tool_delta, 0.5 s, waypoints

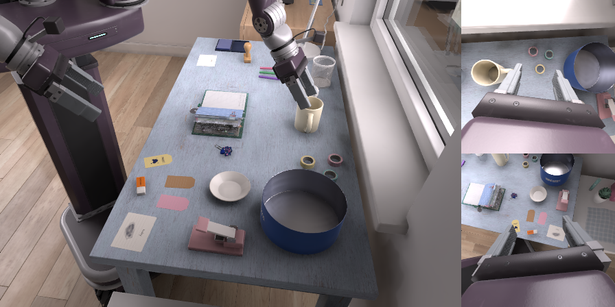R -270 391 590, 67 73 10, 23 -8 -97, 94. L 209 502 782, 51 82 -25, -40 -3 -91, 63. Camera 706, 1 67 74, 100 -1 0

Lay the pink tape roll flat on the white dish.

R500500499500500500500 L498500535506502494500
